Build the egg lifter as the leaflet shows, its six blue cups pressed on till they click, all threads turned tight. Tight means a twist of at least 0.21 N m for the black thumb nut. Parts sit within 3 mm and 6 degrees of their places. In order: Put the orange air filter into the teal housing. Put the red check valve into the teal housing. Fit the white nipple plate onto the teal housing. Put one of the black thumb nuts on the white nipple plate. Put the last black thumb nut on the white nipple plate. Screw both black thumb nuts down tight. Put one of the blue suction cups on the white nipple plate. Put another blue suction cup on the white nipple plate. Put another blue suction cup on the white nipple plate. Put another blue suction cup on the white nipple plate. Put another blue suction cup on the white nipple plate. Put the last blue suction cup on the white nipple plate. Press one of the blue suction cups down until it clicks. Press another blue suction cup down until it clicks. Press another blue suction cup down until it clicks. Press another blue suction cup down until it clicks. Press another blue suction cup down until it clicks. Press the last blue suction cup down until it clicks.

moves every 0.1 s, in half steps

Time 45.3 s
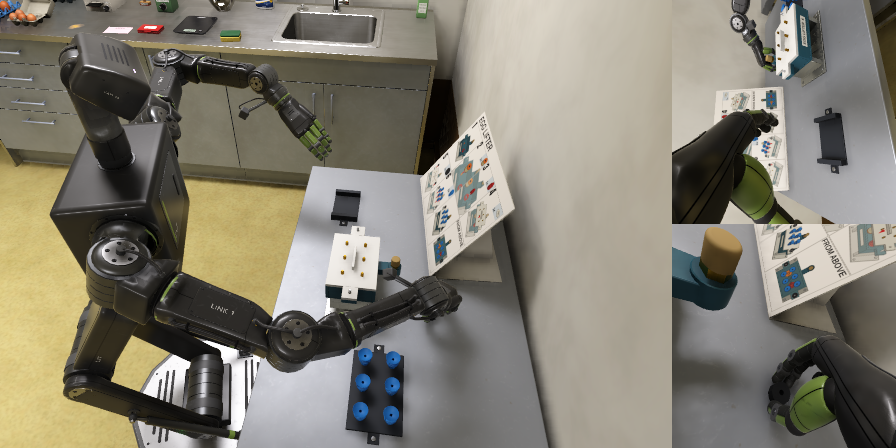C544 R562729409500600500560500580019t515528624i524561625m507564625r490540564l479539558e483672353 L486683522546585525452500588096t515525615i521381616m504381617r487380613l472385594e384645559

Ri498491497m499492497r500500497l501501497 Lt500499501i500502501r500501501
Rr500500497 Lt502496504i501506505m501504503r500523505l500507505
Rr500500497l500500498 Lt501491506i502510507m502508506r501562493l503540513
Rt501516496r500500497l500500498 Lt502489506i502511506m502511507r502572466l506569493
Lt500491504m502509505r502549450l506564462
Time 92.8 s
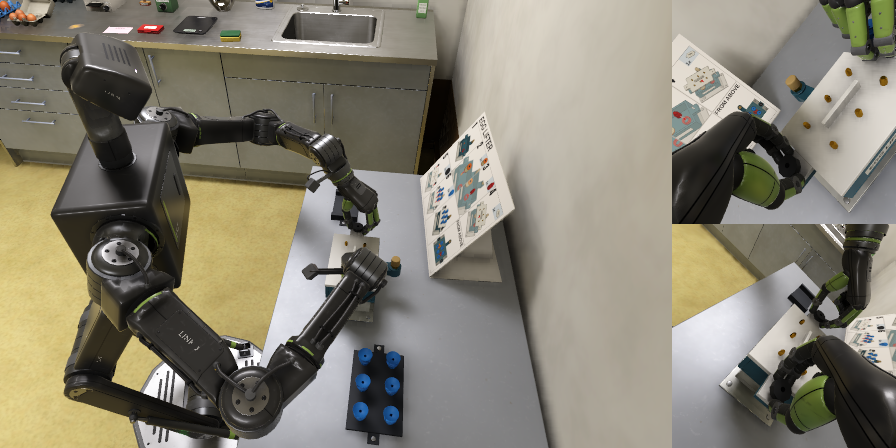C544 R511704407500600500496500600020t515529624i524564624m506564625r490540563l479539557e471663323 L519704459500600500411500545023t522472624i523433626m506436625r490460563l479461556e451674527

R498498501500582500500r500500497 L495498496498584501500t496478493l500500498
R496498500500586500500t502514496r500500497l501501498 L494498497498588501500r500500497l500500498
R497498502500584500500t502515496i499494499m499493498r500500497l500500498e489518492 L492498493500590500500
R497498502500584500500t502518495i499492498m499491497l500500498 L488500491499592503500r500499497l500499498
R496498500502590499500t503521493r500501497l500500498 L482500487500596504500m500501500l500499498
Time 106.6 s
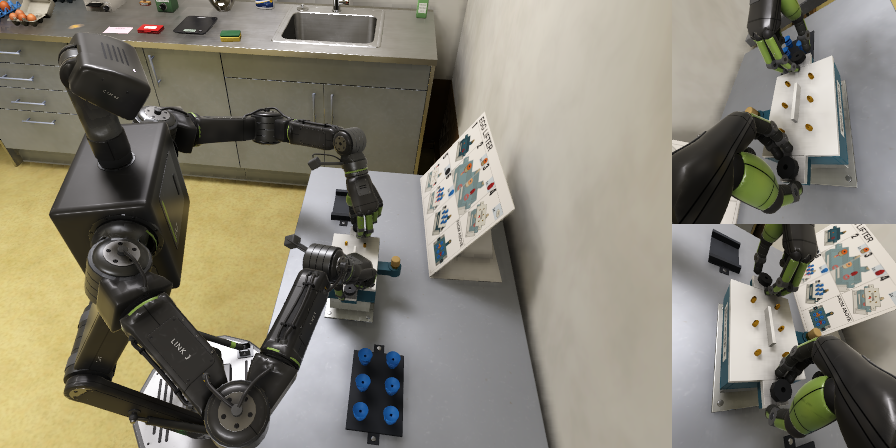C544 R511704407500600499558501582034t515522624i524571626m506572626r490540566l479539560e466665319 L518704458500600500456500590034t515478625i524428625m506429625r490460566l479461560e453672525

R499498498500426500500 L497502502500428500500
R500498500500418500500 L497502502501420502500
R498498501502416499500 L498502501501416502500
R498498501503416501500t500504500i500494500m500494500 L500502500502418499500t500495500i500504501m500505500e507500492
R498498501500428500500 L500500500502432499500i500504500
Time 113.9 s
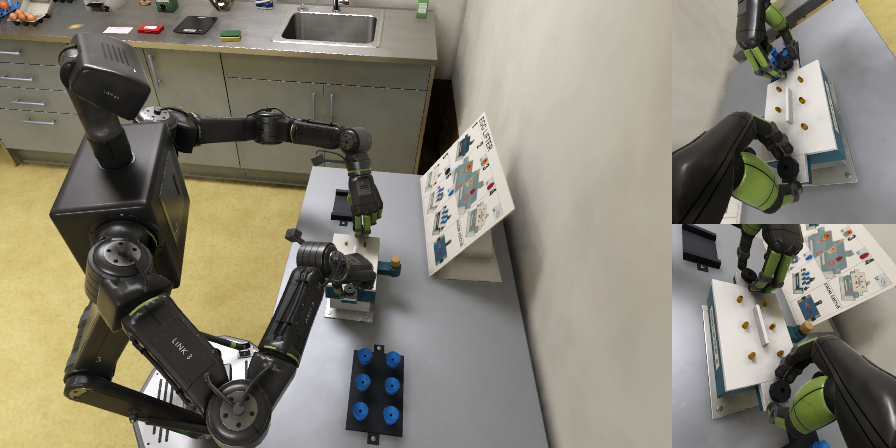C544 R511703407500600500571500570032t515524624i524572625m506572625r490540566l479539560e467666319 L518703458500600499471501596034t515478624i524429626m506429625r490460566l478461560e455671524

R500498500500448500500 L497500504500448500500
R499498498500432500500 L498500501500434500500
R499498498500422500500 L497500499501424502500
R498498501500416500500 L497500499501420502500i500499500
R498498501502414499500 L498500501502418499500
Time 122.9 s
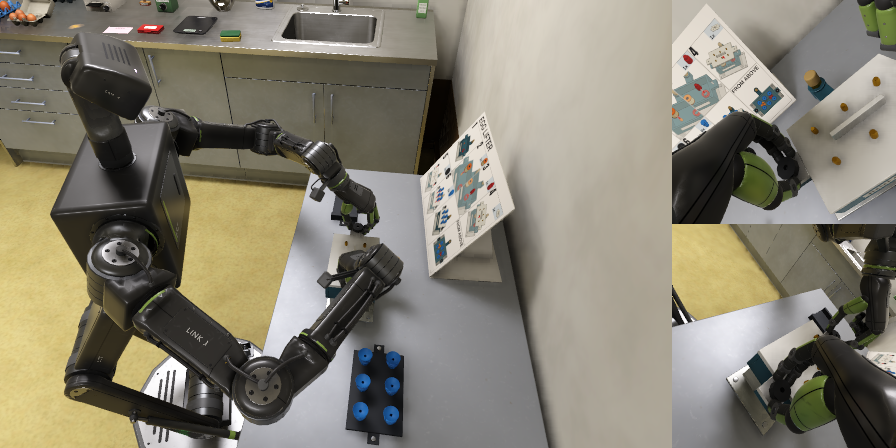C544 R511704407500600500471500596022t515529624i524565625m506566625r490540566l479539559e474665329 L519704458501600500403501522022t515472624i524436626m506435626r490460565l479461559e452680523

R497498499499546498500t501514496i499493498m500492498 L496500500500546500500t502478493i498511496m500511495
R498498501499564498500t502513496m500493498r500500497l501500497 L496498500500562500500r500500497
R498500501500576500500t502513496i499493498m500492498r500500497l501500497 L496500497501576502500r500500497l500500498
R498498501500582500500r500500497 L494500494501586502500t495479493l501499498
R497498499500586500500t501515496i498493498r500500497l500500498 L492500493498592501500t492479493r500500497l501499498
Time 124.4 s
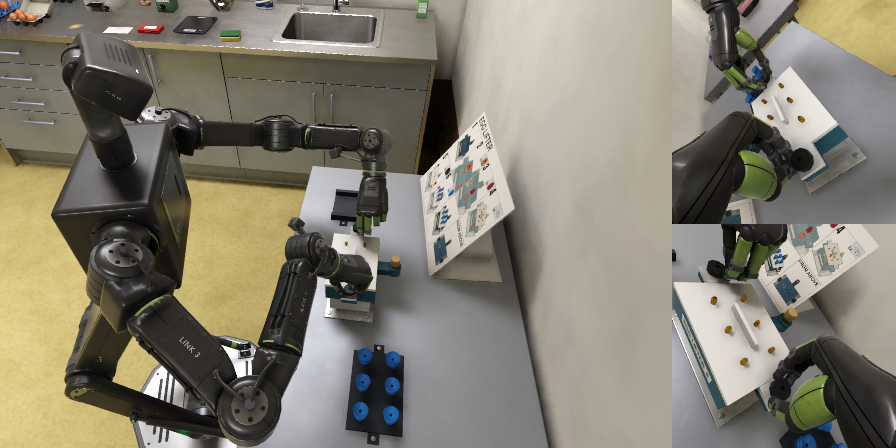C544 R510703407500600501590500544019t517532624i524565625m506566625r490543556l478541551e469667322 L523703457505600499515500599000t516452619i523442625m506447622r490457556l478458551e462670513

L497498504500500500500
Lt501495498i498512496m500504498
Lt501494497m500505498
hold
Lt500494498
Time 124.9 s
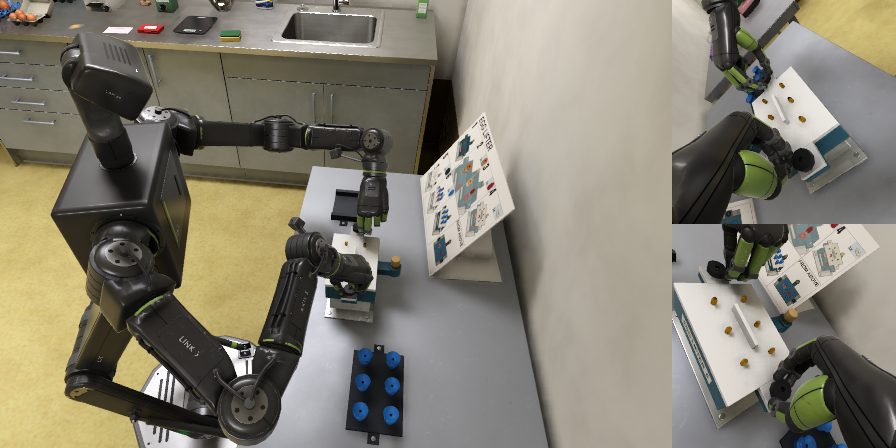C544 R511703407500600500590500544019t516531624i524565625m505565625r490543556l478541551e469667322 L523703457505600499515501599000t517452619i523443625m506448622r490457556l478458551e462670513

L497498502500500500500
Li499511496
Lt500493497m500505498
hold
Rt499511497i499493498m500493498 Lt500495497i498509497m499503499
Rt500502500i500499500m500499500 Lt499507501i500499499m500493501r500501502l500501501
Rt500498500i500502500m500502500 Lt498523504i501486501m500481503r500502507l501502505
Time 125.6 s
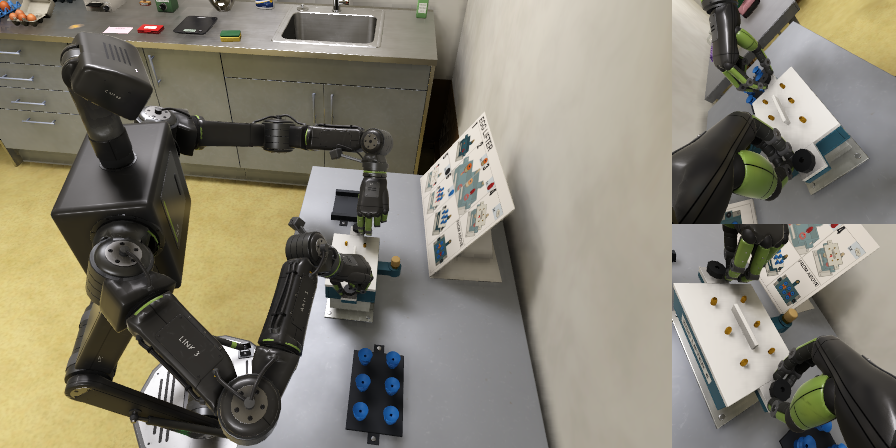C544 R511703407500600500590500544021t516530624i524566626m505566626r490543556l478541551e469667322 L523703457505600498515501599000t516455620i523443625m506445623r490458557l478459552e462670512

Rt500497500i500504500m500504500 Lt498529504i502482501m500477503r500502506l501502508
Rt500492500i500507500m500507500r500499501l500499501 Lt499523503i500482501m500483502
Rt499490500i500509500m500510500r500497503l501498503 Lt500511501i499492500r500500502
Ri500506500m501506500r500498506l501498505 Lm500498500r500500502
Rr500499504 Lr500500502l500500501
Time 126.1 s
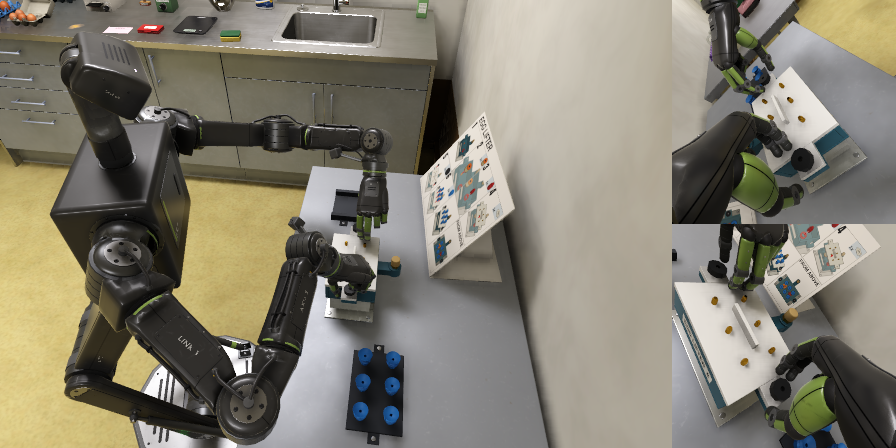C544 R510703407499600500589501545041t515520624i524575626m506576626r490540560l479539555e469667322 L523703457505600499515501599042t515482624i524425626m506425626r490459564l479461559e462670512

Rm501499500r500500503 Lr500500502
Rr500500502l500501503
R497494502r500500502 L497494502r500501501
R498488501r500500502l500500503 L494488506r500501501
R498482501r500500502 L489482509503500501500
R499478503r500500502 L484480509
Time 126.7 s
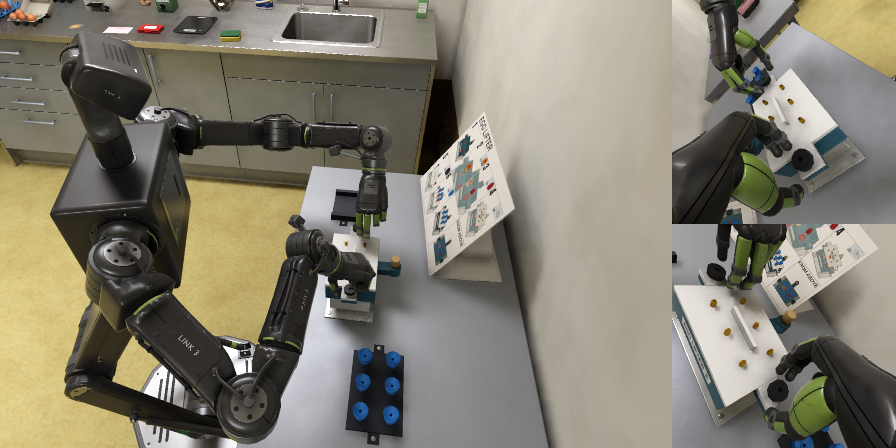C544 R511701407499600500589501545041t515519624i524575626m507575626r490540564l478539559e470666322 L522701458505600499515500599042t515482624i524425626m506425626r490460566l479461560e462670513

R499480503r500500502 L478482505
R501488502 L472492507
R501496502 L473500506
L486500503
hold
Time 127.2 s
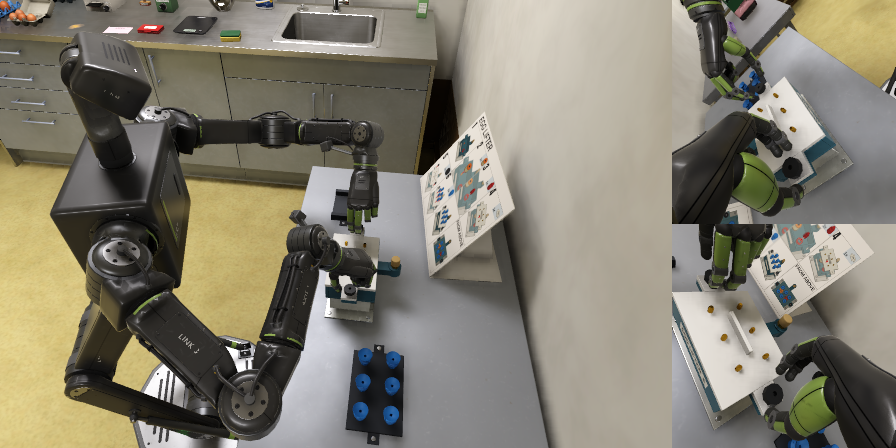C544 R511699407499600500589501545041t515519624i524575626m507575626r490540566l478539559e470665323 L517699459505600500515499599042t515482624i524425626m506425626r490460566l479461560e460671518

hold
R497508499501500497500t500502500i500498499m500498499 L502506495499502507500t500498500i500502500m500502500
R496516500t500509499i499495499m500495499r500500498l501500499 L503514494500502512500t501491499i500505499m500505499r500500499l500500499
R497516499t500504500i499497500m500497500r500500499l501500500 L502516495499500507500t500496499i500503499m500503499r500499500
R497514499t501511498i499494500m500494499r500500498l500500498 L499512498t499500500i500501500m501500500r500500501l501500500
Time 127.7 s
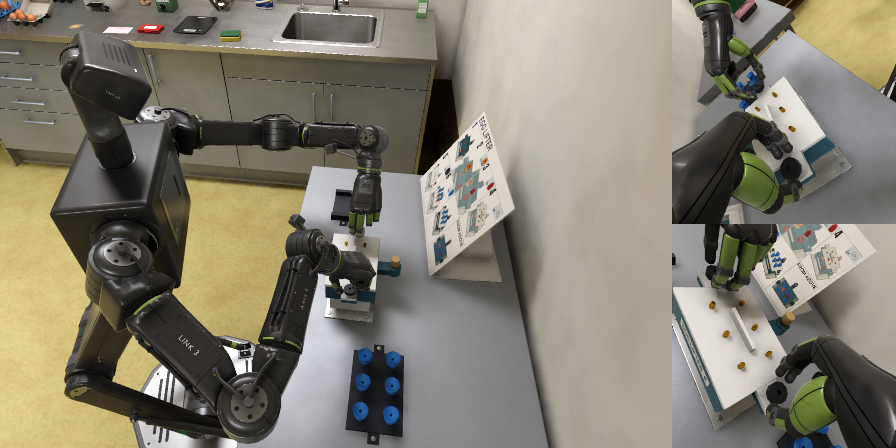C544 R511702407500600500589499545032t515524624i523572625m506572625r490540565l479539559e469667323 L518702458499600499516501599033t516476624i524428625m506428625r490460565l479461559e461671514

R497510499t500496501i500501501m500501501r500500501l500500501 L497510502m500499500r500500501l500500501
R498504501m500502500 L497506502
R498500501t499493501i501503500 Lt500501500
Rt500497500 Li500499500
Rt500499500
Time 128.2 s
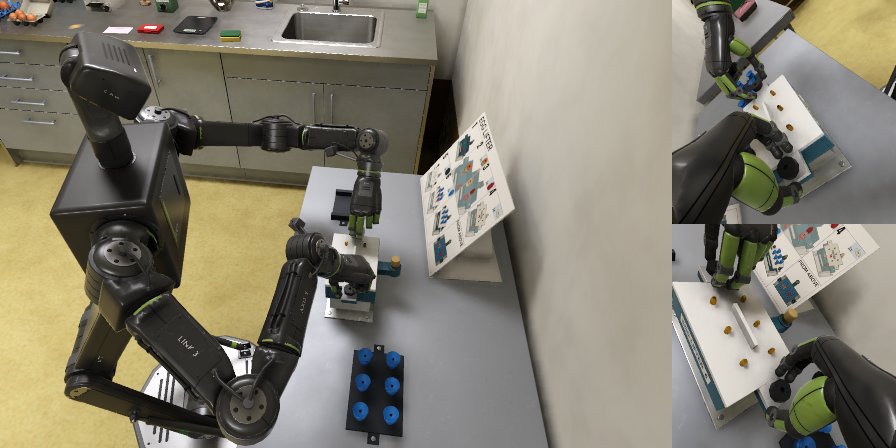C544 R511704407500600500589500545037t515520624i524573625m507572625r490540566l479539560e469668322 L518704458499600499515501599037t515479624i524428625m506427625r490460566l478461560e461672514

hold
Rt500502500
R498498501500496500500t500507499i500497500m500498500r500500499l500500499 L498500501500494500500t501494500i500503500m500502500r500500499l501500499
R498498501500488500500t500501500i499500500m500500501r499500500l500499500 L498500501500486500500t501487498i499506499m500506499r500500497l501500497
R498498501500478500500t500506499i499497500m500497500r500500499l500500499 L498500501502476499500t502480495i499510498m500510497
R498498501500466500500t500498500i500501500m500499500r500500501l500500501 L498500501502464499500t500504501i500499501m500499501r500500501l500500501
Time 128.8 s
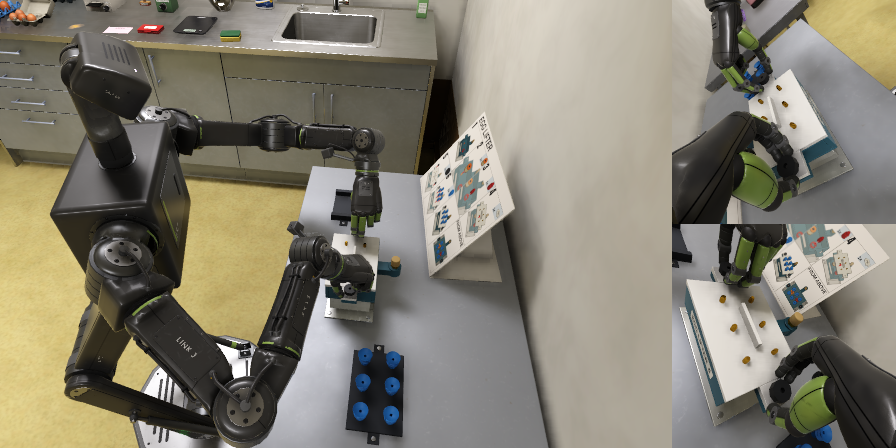C544 R511704407500600500583500556030t515525624i523571625m507571625r490540565l479539559e468667321 L518704458499600500501500600021t515471623i523434624m506435623r490460564l479461557e459673516

R497498499500446500500i501500500m500500499 L497500499500444500500t500508501i501495501l500500502
R496498497500430500500m500501500e491482484 L496500497500426500500t500509502i501493502m500494502
R499498498500420500500 L497500499500414500500t500504501i501494501
R502498499500414500500l500500499 L497502499500408500500t500501500i500495501
R500498500500412500500 L497502499500406500500t500498499
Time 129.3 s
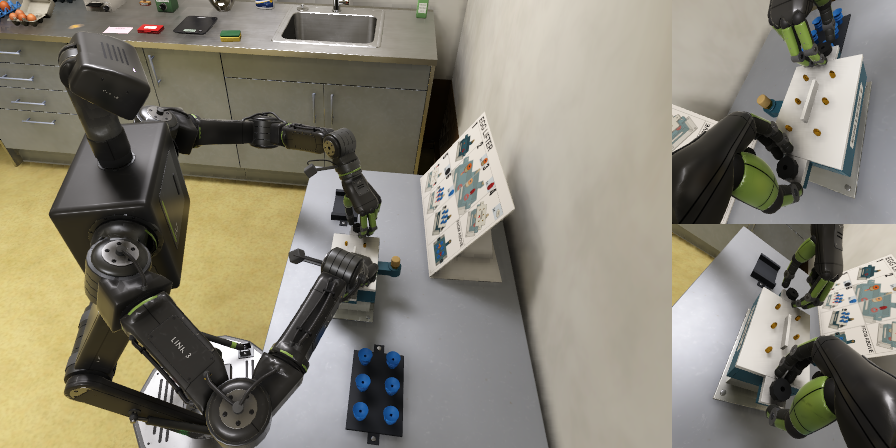C544 R511704407500600499527501596034t515523624i524571625m507571625r490540566l478539560e467664319 L518704458499600499433500574036t515479625i524428626m506428626r490460566l479461559e451676526

R498498501502410499500t500501500i500498500m500498500 L498502501502404499500t500495500i500501500m500503500
R498496501502418499500t500504500i500495500m500495500e532502541 L501502502502414499500t500494500i500506500m500506500
R497496502500432500500 L500502500500428500500
R496498500500452500500t500504500i500495500m500495500 L498500501501448502500t500495500i499506500m500506500e514502481
R497498499500470500500t500503500i500495500m499500500 L497500502503468501500t501500500i500506500m500506500
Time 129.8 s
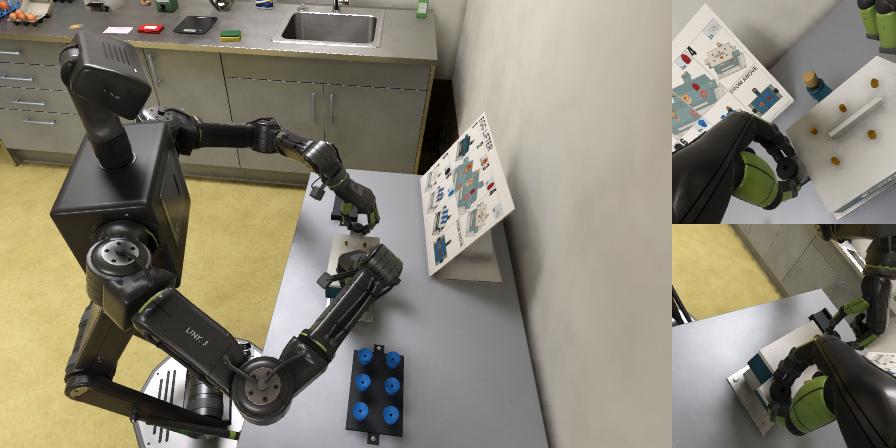C544 R511704407500600501465500594024t515527624i524565625m506566625r490540566l478539559e474665328 L518704458500600499402500517023t515473625i524435626m506434626r490460566l479461559e452679523

R498498501t500503500i500495500m500501500 Li500506500m500503500
R498498501499504498500t500503500i499500500 L496500500500504500500m500501499
R496498500499518498500t500501500i499498500m500499500 L496500500500518500500t501491498i499503499m500505498r500500499
R496498500500528500500t501508498i499494498m500494498r500500498l501500499 L496500500501528502500t501483496i498507497m500509496r500500497l500500498
R497498499500546500500t502516495i499490497m500491497r500500497l501500497 L496500500501546502500t502476493i498512496m500512495
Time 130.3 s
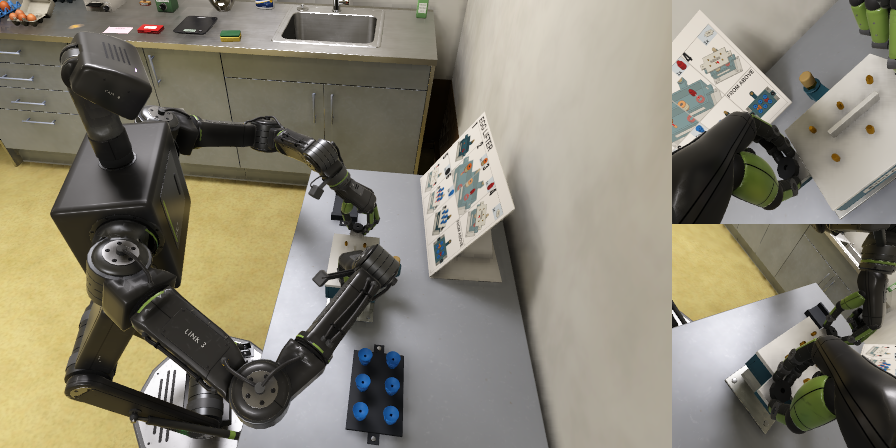C544 R511704407500600500478500598020t515529624i524563625m506566625r490540565l479539559e473665327 L519704458500600500404500529022t516472624i523435626m506435626r490460564l479461558e452678524

R500500500500564500500t502520493i498489496m500490496r500500497 L496500500500564500500r500500497l501500497
R498498501500576500500t502516495i498491497m499492497r500500497l501501497e474486462 L495502498500578500500r500500497
R498498501499582498500t501513496i498493498m499493498r500500497 L494502497498586501500i499515495r500500497l501499498
R500498500500586500500t501512496m499495498r500500497l501501498 L492502493499590503500t497479493m499506498r500500497l500500498
R499498498502588499500t501514496m500495498r500500497l500500498e488520495 L488502491499594503500m499506498r500500497l500500498
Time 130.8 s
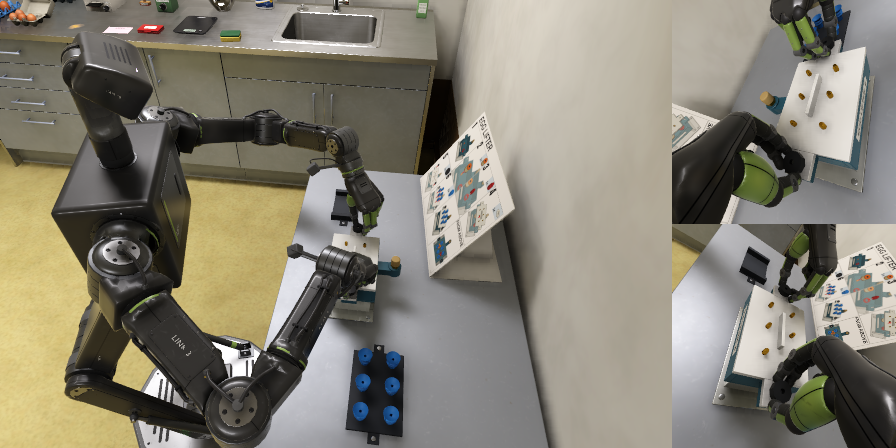C544 R511704407500600499551501586019t515529624i524562625m506564624r490540561l479540555e467662318 L520704460501600501448500585015t516467624i520429627m506445622r490460560l479460555e452675527

R497498499501588497500t501518495i499492498m500494498l500500498 L484502488499596503500
R497498499499590498500t501520494m500493498r500501497l500500498 L479502487500598504500m500501499r500499498l500499498
R496498497500592500500l500501498 L473502488501600506500t502489496i503520495m500502499l500499498
R496498497499576498500 L465502490499584507500t502492497r499499498
R491494500499476498500r500501499 L488494502500476500500r499499499l500499499
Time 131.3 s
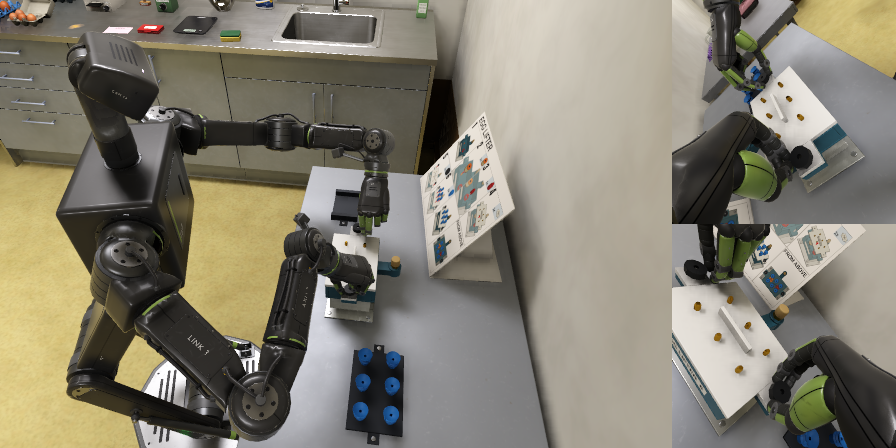C544 R511704407500600501593500535018t516528624i524561625m506563624r490541557l479541552e470668324 L524704457503600499512500599000t516453619i518439625m505447621r490459557l479459552e462670514

L487494505500488500500t501495498i505514496m500502500r499499499l500499499 B500500500
L486494508499524498500i502512497m500503500r500499499l500499499
Rt500516495i498488496m500490496r499501499l500501499 Lt501496498r500498499
L492498507t502495498i499512496m500504499
L497498504500500500500t501494498m500505498
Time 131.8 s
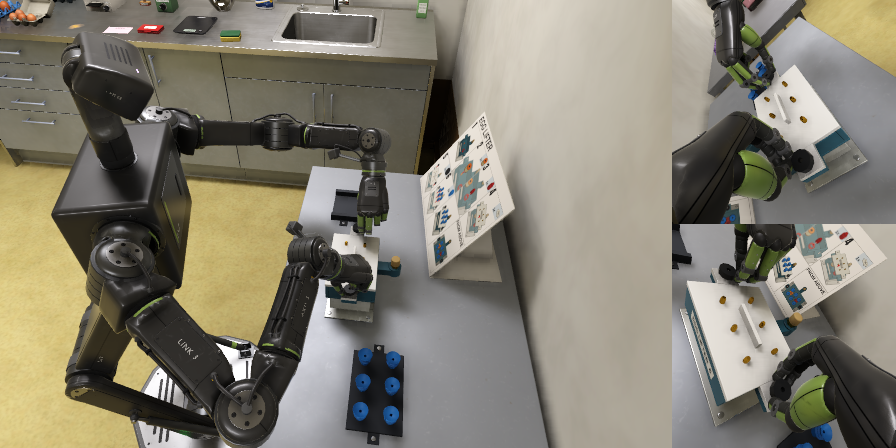C544 R511703407501600501585499552018t516531624i524563626m506566625r490542556l478542551e468667321 L523703457504600499509501600000t516452619i523442625m505448622r490457556l478458551e461670515

Li499511496
Li499511496
Lt500494498
L497498502500500500500
Li498511496m500505498
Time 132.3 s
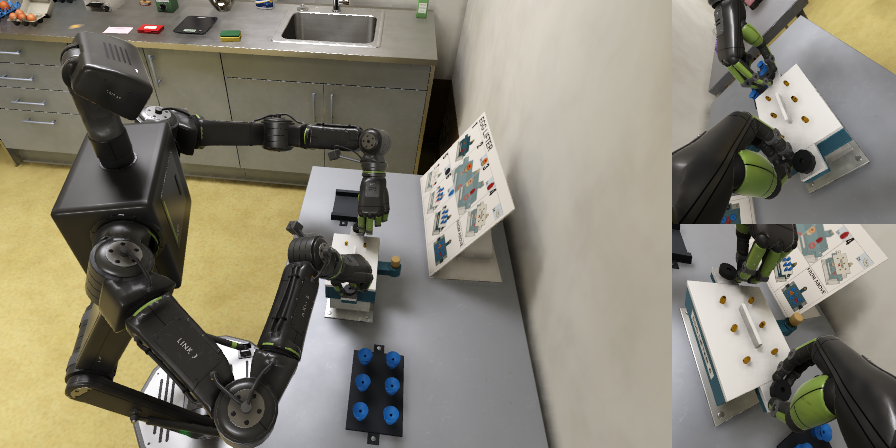C544 R511703407500600501585499552018t516531624i524563626m506566625r490542556l478542551e468667321 L524703457505600499509501600000t517451620i524444625m505449622r490457556l478458551e462670514

Lt500493497
hold
L497498502i498511496
Li498510496
Rt499517494i498489496r500501499
hold
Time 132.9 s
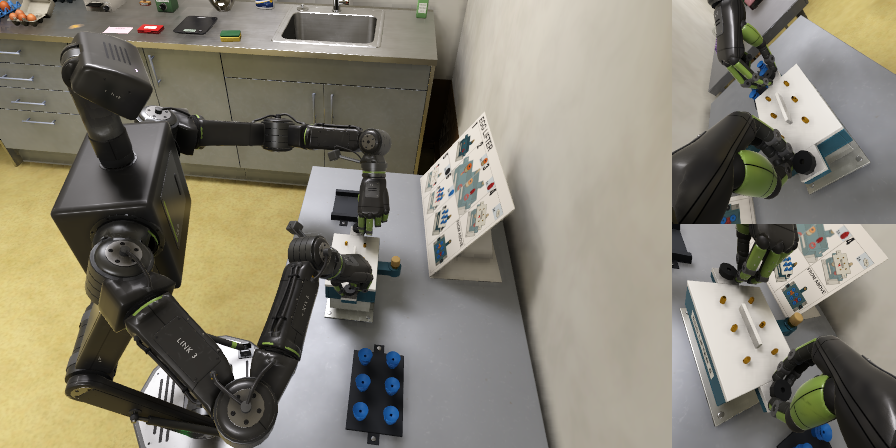C544 R511703407500600500585499552018t515531624i524563625m506566625r490542556l478542551e468667321 L524703456504600499509501600000t517452620i524445625m506450622r490457556l478458551e462670514

Rt500516494 Lt500493496
Rt500508498i499495499m500496499 Lt500498498i499506498m500501500r500500501l500500501
Rt501500500i500501500m500501500r500499500 Lt498512502i501494500m500489502r500502504l501501504
Rt501498500i500503500m500502500 Lt498527504i501482501m500479503r500502507l501502506
Rt501496500i500504500m500504500 Lt498530504i501480501m500477502r500502508l501502506
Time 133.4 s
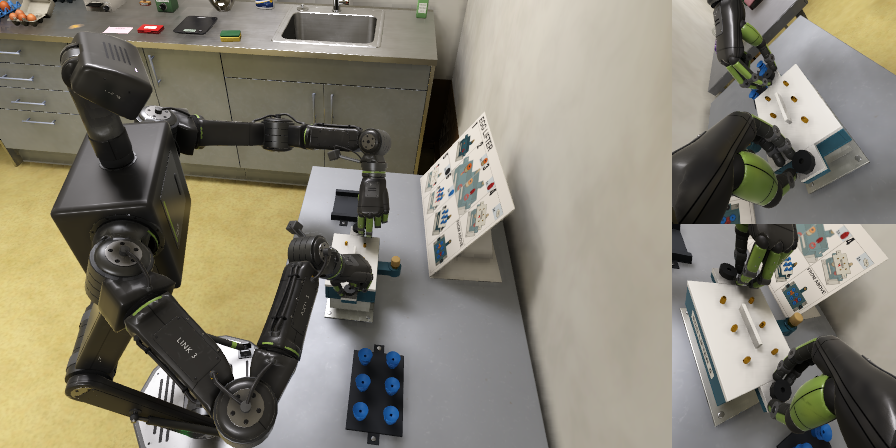C544 R511703407500600500585499552023t516529624i525566626m506568626r490542556l478542551e468667321 L523703457504600499509501600020t515469623i524434626m506434625r490459561l479460556e462670514

Rt500489500i500512500m500510500r500499502l500499502 Li500485500m500485501
Ri499510500m500510500r500499506l500499503 Lt500509501i499491500r500501503l500501502
Ri499506500m500505500r500499505l501498506 Lt500502501i499496500l500500501
Rm500500499l500499503 Li499500500r500500501l500500501
Rm500498500r500500502 Li500501500
Rm500499500r500500502l500500502 Lt501499500i500502500
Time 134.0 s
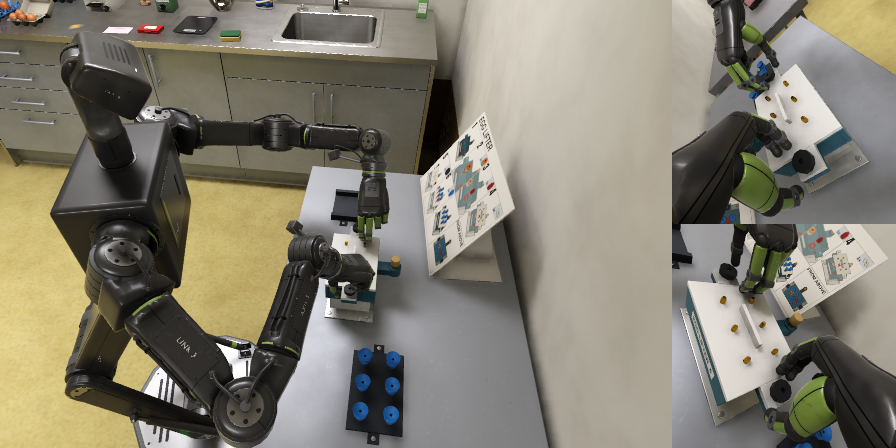C544 R511703407500600500585500552042t515518624i524575626m506576625r490540562l478540556e468667321 L523703457504600499509501600044t515483624i524423626m506424625r490460566l479461559e462670514

R498494501r500500502 L496492505
R498486501r500500502 L491484509501504502500t500499500
R498480501r500500502l500500502 L486478512
R498476501r500500502 L482478508
R498482501r500500502l501500501 L476484506
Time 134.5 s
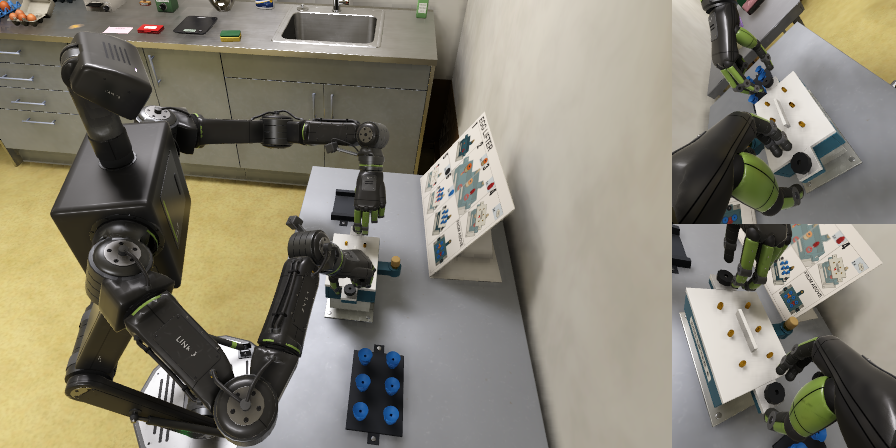C544 R511699407500600500585499552042t515518624i524575626m506576625r490540565l478540559e469666321 L520699459504600499511500599042t515482624i523425626m506424625r490460566l479461559e461669516

R501492502 L473494506
Rl501499501 L478500505
hold
L496500500
hold
Rt500501500i500498500m500499500 Lt500499500i500502500m500502500
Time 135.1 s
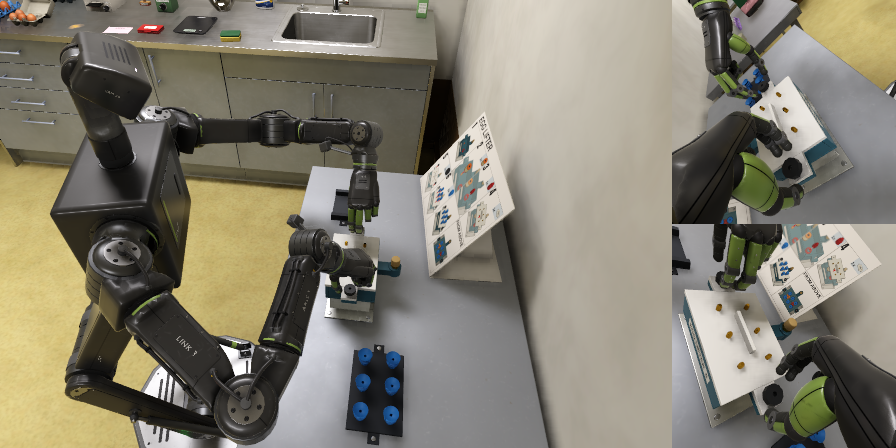C544 R511699407500600500585500552042t515518624i524575626m506576625r490540566l479539560e469666321 L517699459504600499511500599042t515482624i523425626m506424625r490460566l479461559e459670519

R497502499t500503500m500498500 L501502497499500503500t500496499m500502499
R496510500498500501500t500510499i500494499m500495499r500500498l500500498 L503510494501500506500t501489498i500506499m500505498r500500498l500500498
R497516499t500504500i500497500m500498500r500500499l500500499 L503516494501500506500t500495499i500503499m500503499r500500499l501500500
R497516499t500510498i499494499m500494498r500500498l500501498 L503516496t501491499i500506499m500505500r500500498l501500498
R497512499t500496500i500502500m500501500r500500501l500500501 L498512501t500505501i500498500m501499501r500500501l500500501
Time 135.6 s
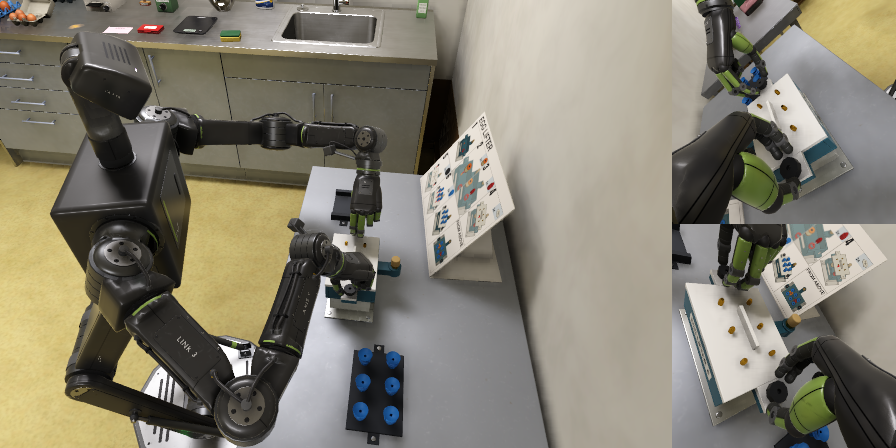C544 R511702407500600500585500552030t515526624i523570625m506571625r490540565l479539558e469667321 L518703458500600500511500599029t515474623i523430625m506429624r490460565l479461558e460671516

R498508501t500495501 L497506502500500500500i500497501
Rm500503501 L496504500t499507501m500497501
Lt500503501
Li501497500
Li501496500
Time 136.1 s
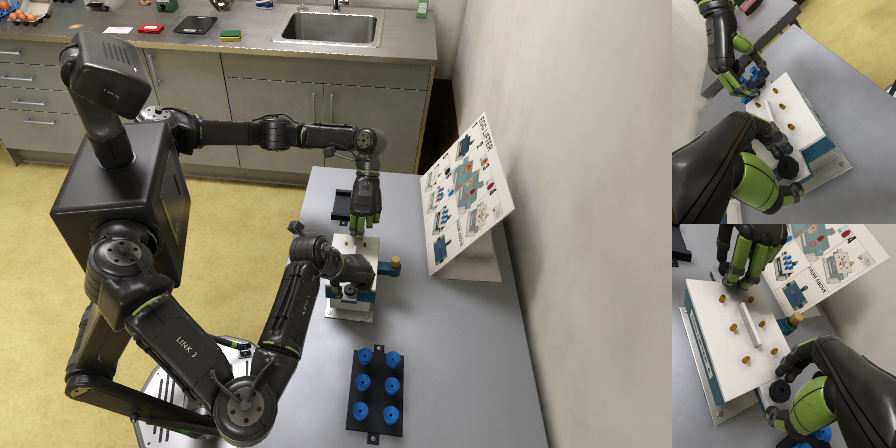C544 R511704407500600500585500552037t515521624i524572625m506573625r490540566l479539560e468667321 L518704458500600499511501599036t515480625i524429625m506428625r490460566l478461559e460672516

Rt500502500m500499500 L498502501t500498500i501498501m500500501
R497498499500498500500t500505499i500499500 L498502501502496499500i500500501
R497498499500492500500t500509498i500497499m500497499r500500498l500500498 L498502501502492499500
R498498501500484500500t499500500i500499500m500499500r499500500l501500500 L498502501500482500500
R498498501502474499500t500497501r500500501 L498502501500470500500
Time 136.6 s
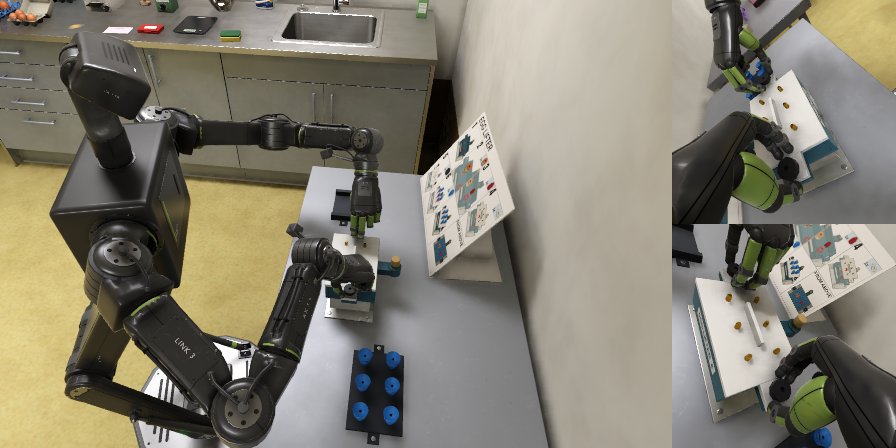C544 R511704407500600500580500560030t515525624i524571625m506571625r490540565l479539559e468667321 L518703458500600499501501600034t515478625i524429626m506429626r490460566l478461559e459672517

R498498501502456499500m500501501r500500501l500500501 L499502503503452501500
R497498499500440500500 L499502503503434501500m501500500
R499496498500428500500t500499500 L497502502500418500500
R500496500500418500500 L497504502500408500500
R500498500500414500500 L498502501502404499500m499500500
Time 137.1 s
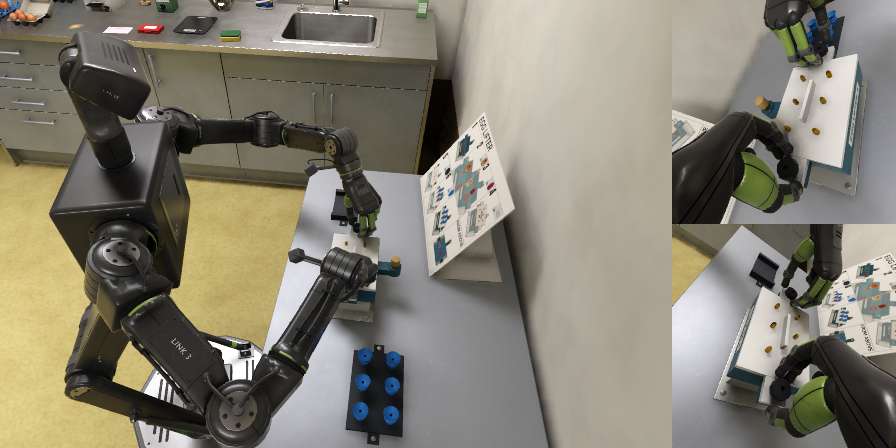C544 R511704406500600499528501596034t515522624i524571625m506571625r490540566l478539560e467665319 L518704458499600500435500576034t515478625i524429626m507429626r490460566l478461559e452676526

R498498501500410500500 L498502501502402499500i499499500
R498498501502416499500t500505500i500496500m500495500 L499502503500410500500t500494500i500506500m499506500
R498496501503432501500 L498502501500424500500
R498496501500450500500t500505500i500496500m500494500 L498500501502444499500t500494500i500505500m500506500e514502481
R497496502499468498500t500504500i500496500m500497500 L497500502502466499500t500495500i500501500m500506500
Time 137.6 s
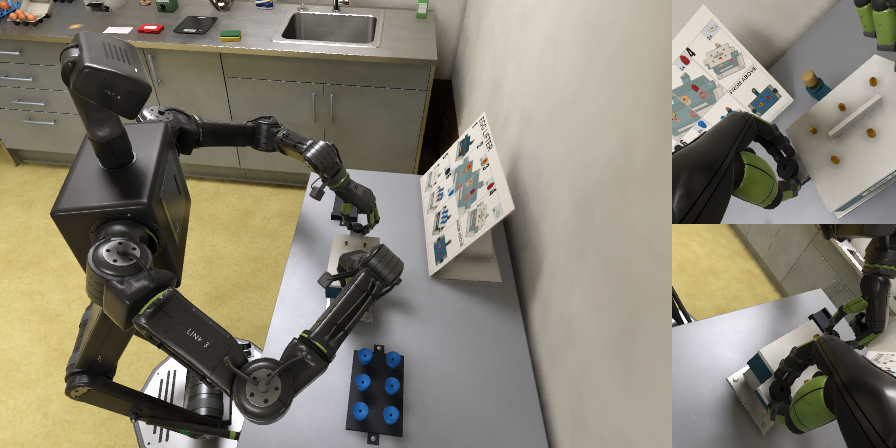C544 R511703407500600500465500594024t515528624i524568625m506567626r490540566l478539560e474667329 L518704458500600500402500518023t515473625i524435626m506434626r490460566l478461559e452678524

R496498500t500504500i500496500m500500499 L497500502502484499500t500499500i500501500m500501500
R497498499500502500500t500504500i500495500 L496500500500500500500t501491498i499505499m500505498r500500499l501500499
R497498499500514500500t500504499i500499500m500496499 L496500500500514500500t501483495i499509498m500509496r500500497l501500497
R497498499500526500500t501511496i499495498m500491497r500500497l501501498e489494481 L497500499500526500500t502478492i498511496m500512494
R497500499500542500500m500492498 L497500499501542502500t502479493i498512496r500500497l501500497
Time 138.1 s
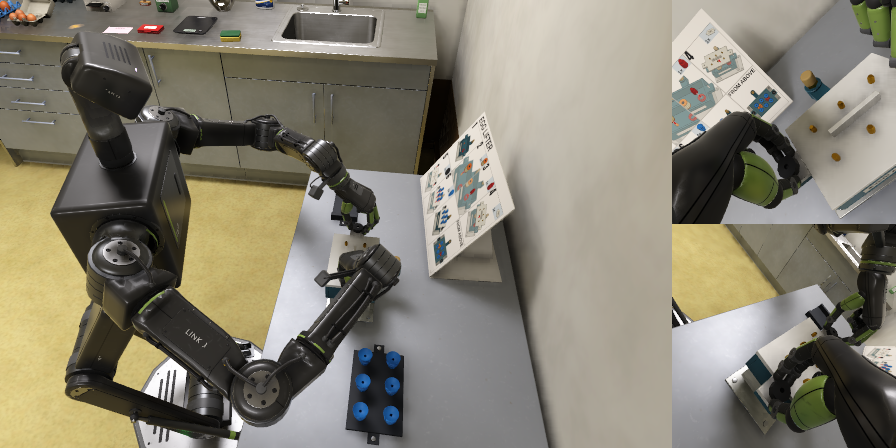C544 R511703407500600500476500597020t514530624i524565625m506565625r490540564l479540558e474666328 L518704458500600500404500528022t517471624i523434626m506435626r490460563l479461557e452677525

R497500499499560498500t502513496i499494498m500492497r500500497l501500497 L496500497501560502500m499511495r500500497
R497498499499574498500t502514496r500500497l500500498 L495500496500576500500l500500498
R497498499500584500500r500500497l500500498 L493500495498588501500i500514496r500500497l500500498
R497500499500590500500m499492498r500500497l500500498 L492500493498592501500
R497500499500590500500t503516495i499493498r500500497l501501498 L491502491498594501500t490480493m501505498r500499497l500499498
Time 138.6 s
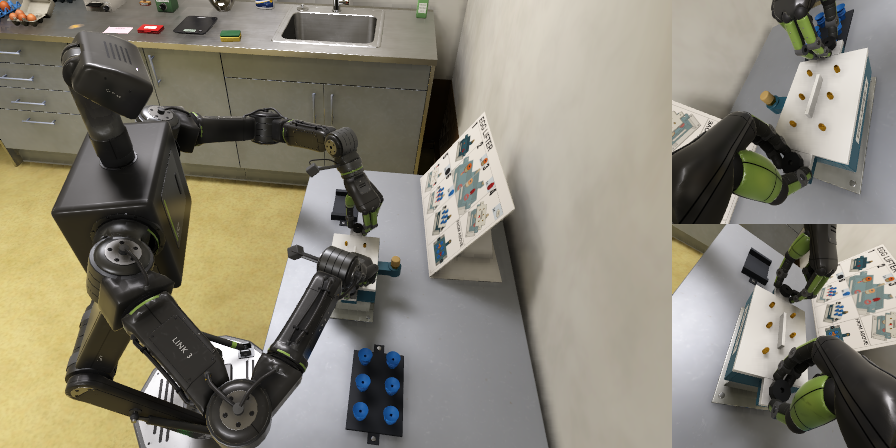C544 R511704407500600499549501587019t515530624i524565625m506564625r490540560l479540555e467664318 L520704460501600500446500584017t533468623i518429626m505443622r490460559l479461554e451674528

R497498499500590500500t503519494i498492498m499491497l501501498 L487502489499598503500
R497500499500590500500t503520494r500501497l500501498 L483502486499600503500
R496500500500592500500t502521493l500500498 L475502484500602504500t497485494i504519495r499499499l500499499
R496498500499592498500t501521493l500501498 L465502487501602506500t499490496l500499499
R491494500500500500500 L491494500500500500500t500494498i504516496m500499501r500499499l500499499 B500500500
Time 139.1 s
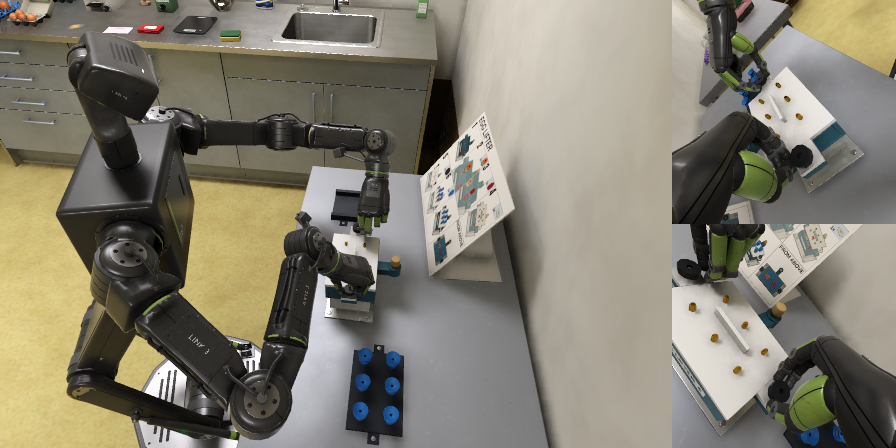C544 R511704407499600501596500530019t517529624i523563625m505562624r490541557l479541552e471668325 L524704457503600499519500598000t517453618i518439624m506446621r490459557l478459552e463669514

Rt500521493m500495498r500501499l500501499 L488494507500480500500m500500501r500499499
Lt500497500m500502500r500499499
Rt498516494i499488496m501490496r499502499 Lt501496499i500507498m500503500r500499499
Lt501496499i500508497r500499499
L497498502500500500500t501495498i500509497m500504499
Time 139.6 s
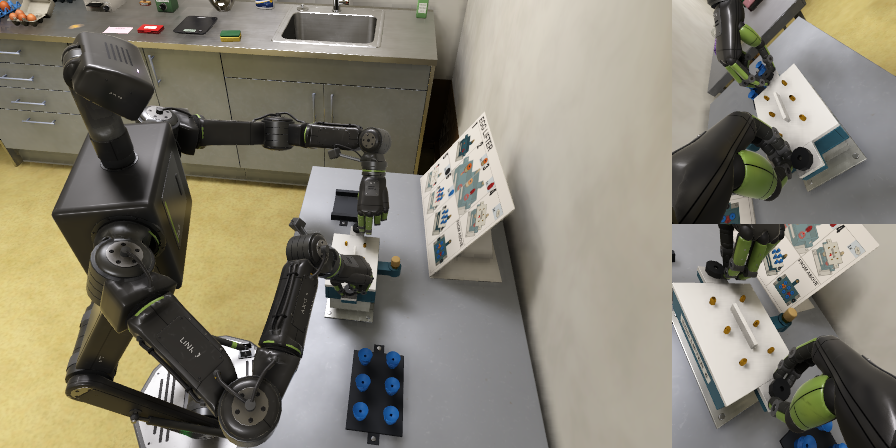C544 R511703407499600501590500544019t516531624i524565625m506565625r490543556l478542551e469667322 L523703458504600499510501600000t516452619i522442624m506446622r490457556l478458551e461670515

Li500510497
Lt500495498m500504498
hold
Lt500494498m500504498
Li499509497
L497498502500500500500
Lm499505499
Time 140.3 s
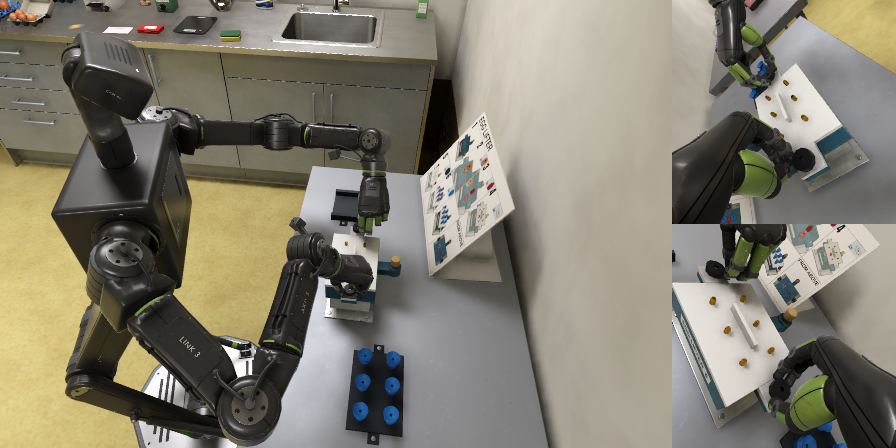C544 R511703407499600501590500544019t516531624i524565625m506565625r490543556l478542551e469667322 L524703457505600498509501600000t517451619i524445625m506447622r490457556l478458551e462670515

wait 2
L497498502t500494497
hold
Lm500504498
Li499507498
Rt500515495i498492498m500491497 Lt500495497
Rt500506498i499496499m500496499 Lt499501499i499502499m500499499r500500501l500500501
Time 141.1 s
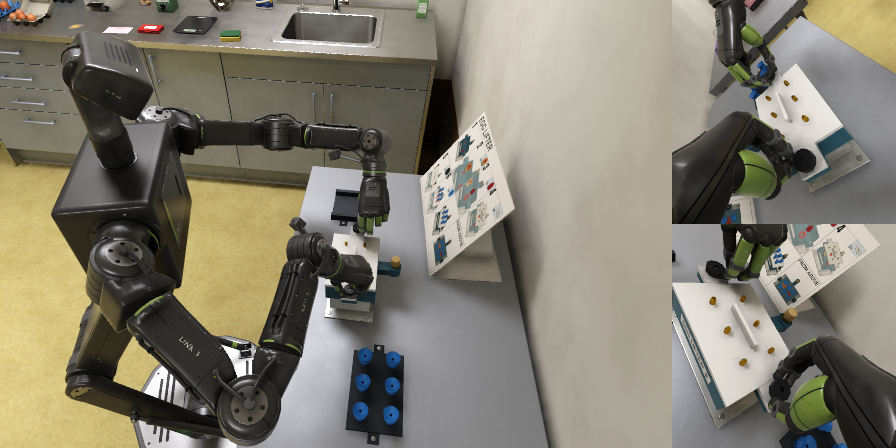C544 R511703407499600501590500544019t515531624i524565625m506565625r490543556l478542551e469667322 L524703457505600498509501600000t516452619i524446625m505448623r490457556l478458551e462670514

Rt500499500i500501500m500501500 Lt498516503i501490501m500487502r500503503l500500503
Rt500497500i500503500m500503500 Lt498529504i502480502m500479503r500502506l500501505
Rt500496500i500504500m500505500 Lt499528504i503480501m500479502r500502508l501502507
Rt500489500i500510500m500510500r500499504l501498502 Li501483500l501502505
Ri500507500m500510499l500499503 Li499490499r500500504
